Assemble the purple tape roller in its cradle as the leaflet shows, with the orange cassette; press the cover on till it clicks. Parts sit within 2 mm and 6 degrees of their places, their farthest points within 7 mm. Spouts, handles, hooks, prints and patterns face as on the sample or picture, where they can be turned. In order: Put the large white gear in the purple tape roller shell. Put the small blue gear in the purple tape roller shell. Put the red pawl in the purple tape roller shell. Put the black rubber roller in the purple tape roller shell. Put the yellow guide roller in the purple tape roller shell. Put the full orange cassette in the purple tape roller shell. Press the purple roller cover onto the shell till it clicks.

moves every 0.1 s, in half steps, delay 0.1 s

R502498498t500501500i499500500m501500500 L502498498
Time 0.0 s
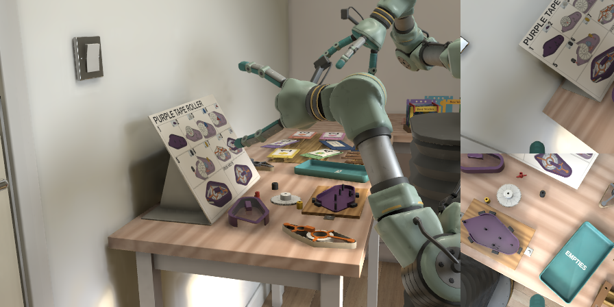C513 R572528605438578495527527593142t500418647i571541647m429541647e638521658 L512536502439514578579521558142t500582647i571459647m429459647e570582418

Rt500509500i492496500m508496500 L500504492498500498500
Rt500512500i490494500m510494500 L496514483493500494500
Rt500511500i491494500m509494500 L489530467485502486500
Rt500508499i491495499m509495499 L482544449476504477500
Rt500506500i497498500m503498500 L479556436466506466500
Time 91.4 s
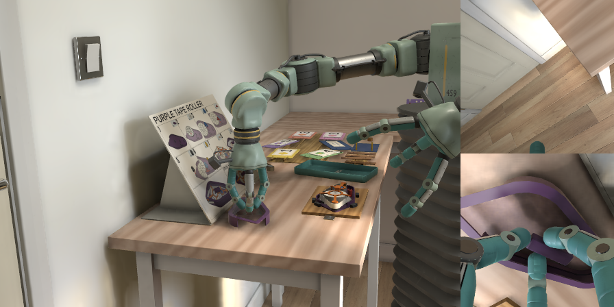C513 R506599546500600500495500600016t500485647i513507647m485509647e544531605 L563559466430564531547508588142t500582647i571459647m429459647e662559435

Rt500506497i490495495m510494495
Rt500512492i483490488m520489488
Rt500518488i476486482m526485482
Ri477487483m525486483
Rt500517491i478488485m524488485
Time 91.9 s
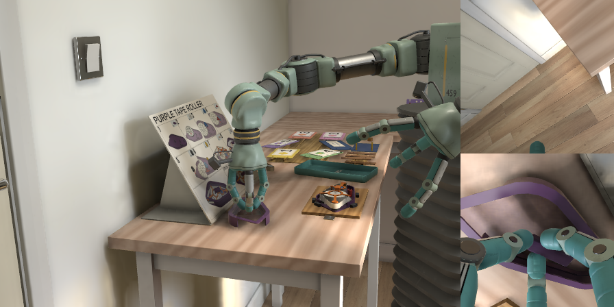C513 R506599546500600500494500600011t500487645i511505646m486507646e544531605 L563559466430564531547508588142t500582647i571459647m429459647e662559435

Rt500516491
R503498503
hold
R503498505
hold
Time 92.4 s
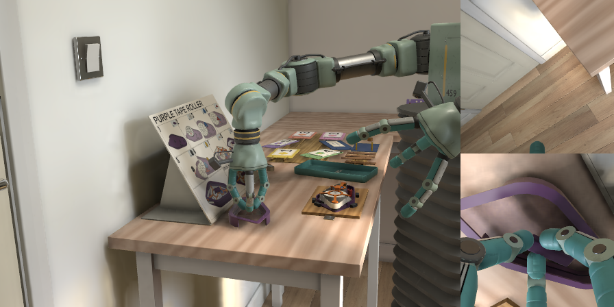C513 R506599546500600500494500600010t500487645i511505646m487507646e544531605 L563559466430564531547508588142t500582647i571459647m429459647e662559435

hold
hold
R502486502
R503472503i477489485
R505446503500502502500
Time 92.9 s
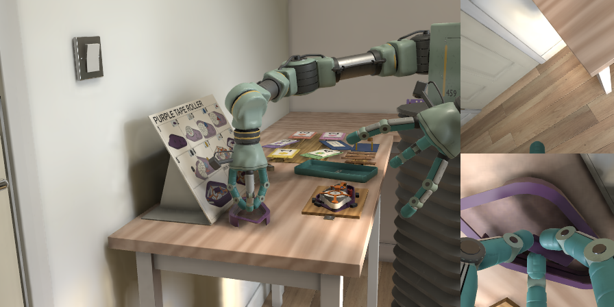C513 R506599546500600500494500600010t500487645i511505646m487507646e544531606 L563559466430564531547508588142t500582647i571459647m429459647e662559435

R513426507500506500500
R541424519500512500500
R573436532500516500500
R601462546500520500500
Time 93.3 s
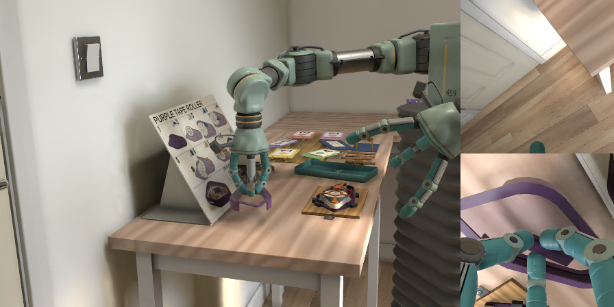C513 R509589547500600500498500600010t500488645i511505646m487507646e543524609 L563559466430564531547508588142t500582647i571459647m429459647e662559435

R613480553500524498500
R619494554502526498500e501516572
R622498553502528498500e503524560
R622500553503528497500
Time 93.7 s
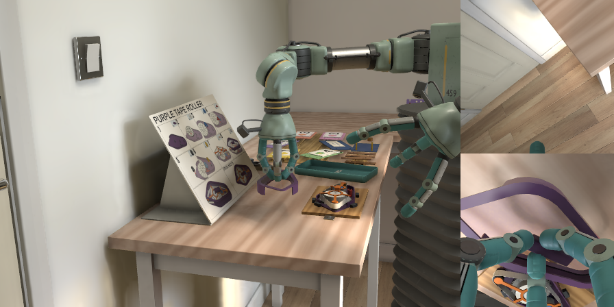C513 R527584555499600501511499599010t500488645i511505646m487507646e542523624 L563559466430564531547508588142t500582647i571459647m429459647e662559435

R621496555503526497500
R621498555502524498500
R617502554502522498500
R599518544502516498500
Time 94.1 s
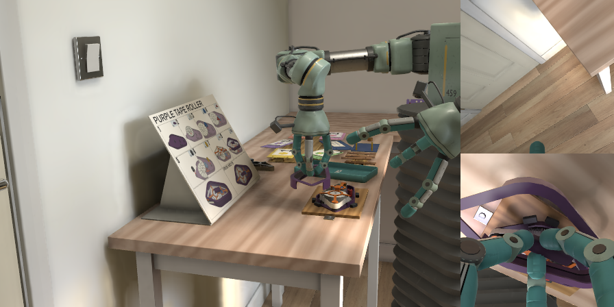C513 R548584564500600502527498596010t500488645i511505646m487507646e543527633 L563559466430564531547508588142t500582647i571459647m429459647e662559435

R574534534500510498500i477490485
R545538520
R522534511500502498500
R507520506
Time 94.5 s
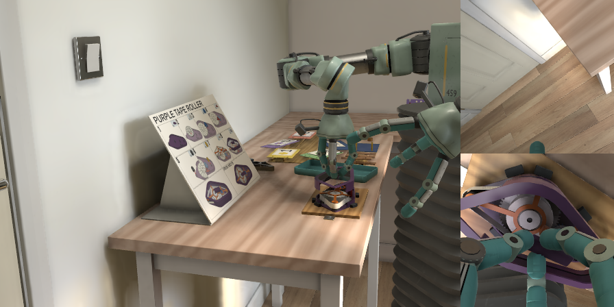C513 R562589571501600502534498594010t500488645i511505646m487507646e545532637 L563559466430564531547508588142t500582647i571459647m429459647e662559435

hold
hold
hold
hold
hold
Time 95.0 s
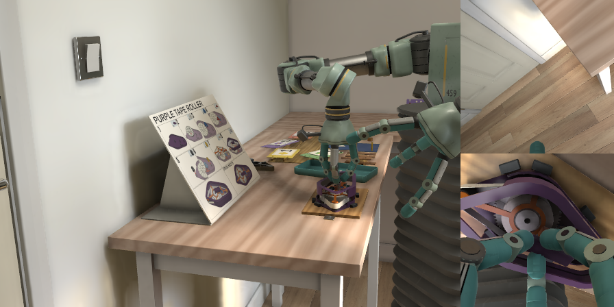C513 R563592571501600503534497594010t500488645i511505646m487507646e545534637 L563559466430564531547508588142t500582647i571459647m429459647e662559435

R500498502
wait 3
R500498500i476491485m524489485
R498502500498500502500
R498506500
R500510502
R502510502
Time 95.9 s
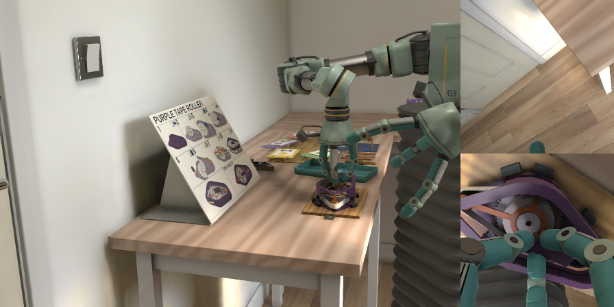C513 R562592571501600502534498594010t500488645i510506646m486507646e545534638 L563559466430564531547508588142t500582647i571459647m429459647e662559435

R502510502
R502512502
R502512502
R502512502
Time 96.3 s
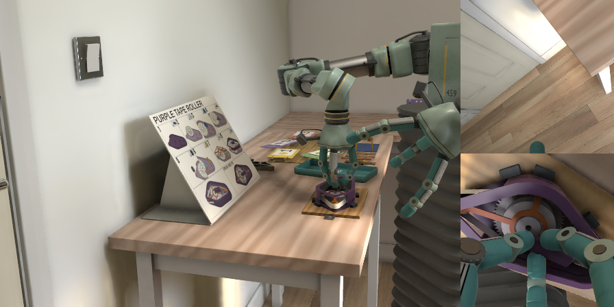C513 R562595571501600502534498594010t500488645i510506646m486507646e545536638 L563559466430564531547508588142t500582647i571459647m429459647e662559435

R502516502
R502520502
R502524502500498500500i478487484m523487485
R502526502
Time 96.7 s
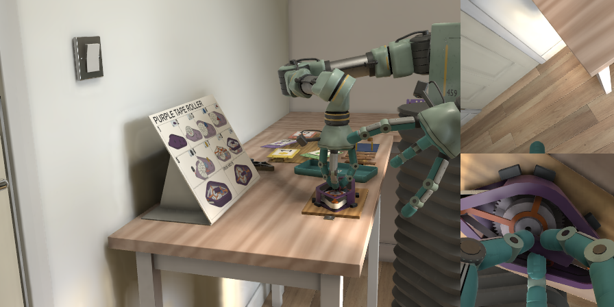C513 R562595571500600502534498594010t500488645i510506646m487507646e545536638 L563559466430564531547508588142t500582647i571459647m429459647e662559435

hold
hold
R501518504t500512494i483490489m518490490
R501512504t500504498i494496497m507496497
R501506504t500499500i501500500m499500500
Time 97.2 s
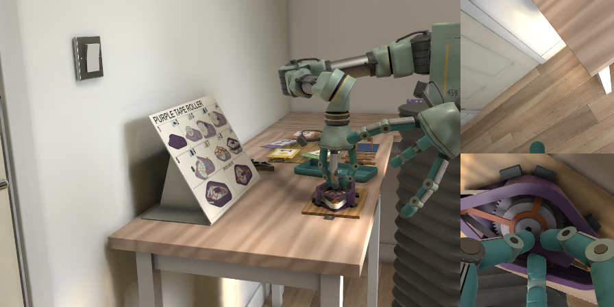C513 R562595570500600501534499594010t500488645i511506645m486507645e545536638 L563559466430564531547508588142t500582647i571459647m429459647e662559435

R501502504t500498500i502501500m498501500
R502500502t500496500i503502500m497501500
R502496502t500495500i504502500m497502500
R502488502t500484501i514508501m488507501
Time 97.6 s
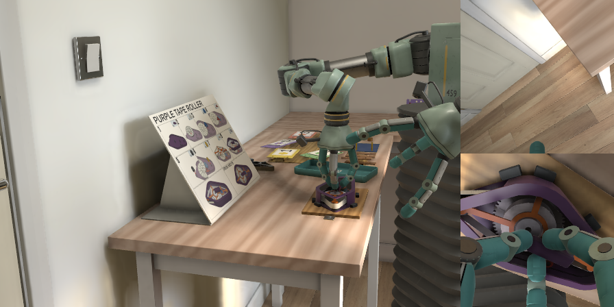C513 R562595571500600502533498594015t500486644i513507645m484508645e545536638 L563559466430564531547508588142t500582647i571459647m429459647e662559435

R501478504t500474502i522513501m479513501
R494458507496500501500t500474501i523514501m477514501
R485442513491500504500t500483501i516509501m486509501
R457434528479500512500m494504500e514474566
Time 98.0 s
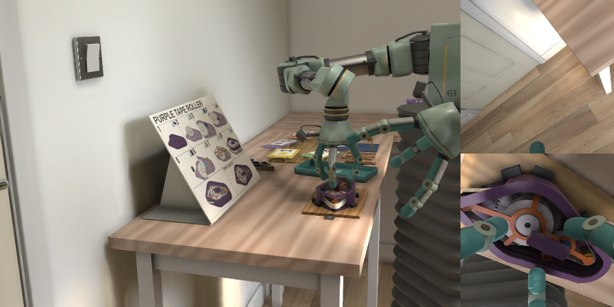C513 R561591571500600501534499594064t500459646i533520646m464520646e545534638 L563559466430564531547508588142t500582647i571459647m429459647e662559435

R432436543468500518500
R408450556456500523500
R396464564449500528500
R392474567444500531500
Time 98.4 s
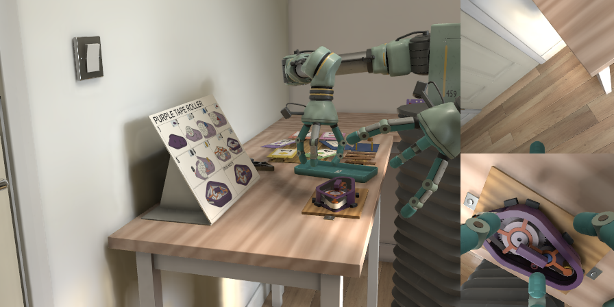C513 R549581577490598481532522592073t500455647i538522647m461522646e550531655 L563559466430564531547508588142t500582647i571459647m429459647e662559435

R390478566442500533500
R390478566442500533500
R392478565446502531500
R397478560453502529500
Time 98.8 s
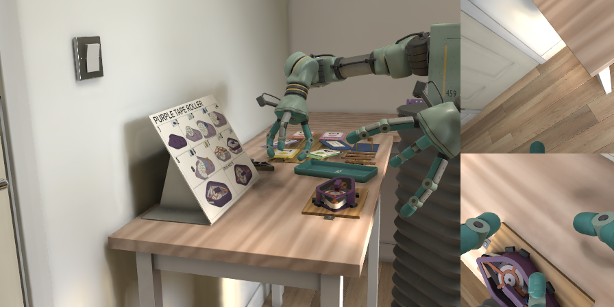C513 R529577587473582449525557579073t500455647i538522647m461522646e566536681 L563559466430564531547508588142t500582647i571459647m429459647e662559435

R409480554460502524500
R428484540471500518500
R451488528481500512500
R474492515
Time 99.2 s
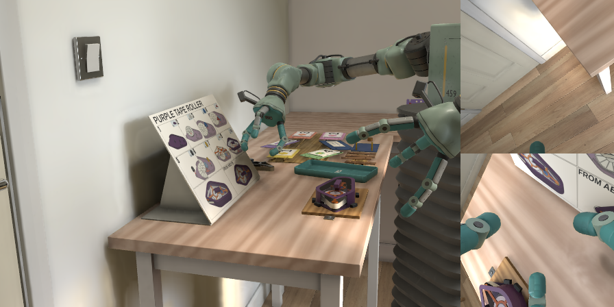C513 R513574596464565433517575564073t500455647i538522647m461522646e577537691 L563559466430564531547508588142t500582647i571459647m429459647e662559435

hold
hold
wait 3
R502498498
R505498497
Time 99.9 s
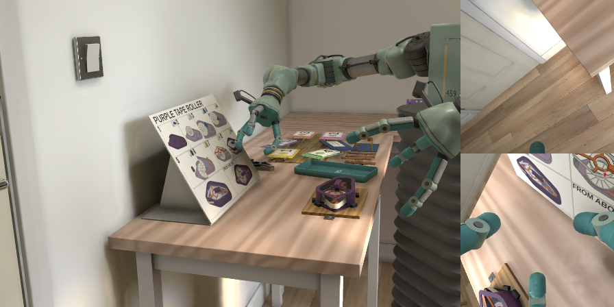C513 R511573597462562432516577562073t500455647i538522647m461522646e578537692 L563559466430564531547508588142t500582647i571459647m429459647e662559435

hold
hold
hold
hold
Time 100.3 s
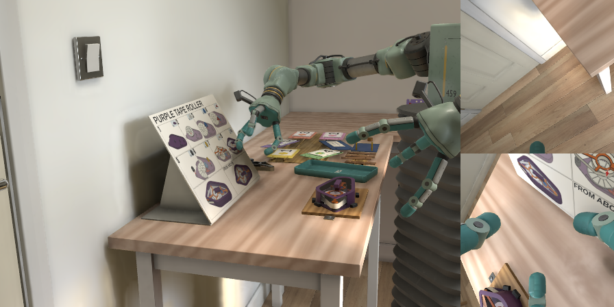C513 R511573596462562432516577562073t500455647i538522647m461522646e578537691 L563559466430564531547508588142t500582647i571459647m429459647e662559435

hold
hold
hold
hold
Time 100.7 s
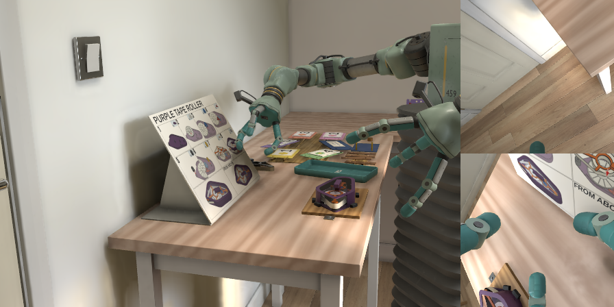C513 R511573596462562432516577562073t500455647i538522647m461522646e578537691 L563559466430564531547508588142t500582647i571459647m429459647e662559435

hold
hold
hold
hold
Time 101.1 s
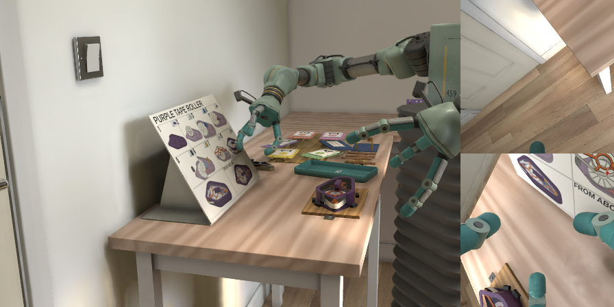C513 R511573596462562432516577562073t500455647i538522647m461522646e578537691 L563559466430564531547508588142t500582647i571459647m429459647e662559435

done
